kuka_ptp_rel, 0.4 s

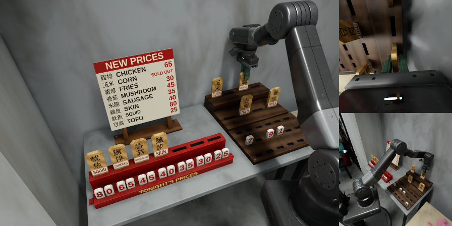R joints -11 59 47 0 75 -100, 735 69 117, -1 0 -100, 93 36 -1, 18. Torso joints 490. Base. Camera -294 399 685, 79 5 -61, 3 -100 -5

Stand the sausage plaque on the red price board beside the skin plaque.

PTP_REL {A1 0.05, A2 -0.38, A3 -0.02, A4 0.00, A5 0.40, A6 -0.05}
GRIP(0.2)
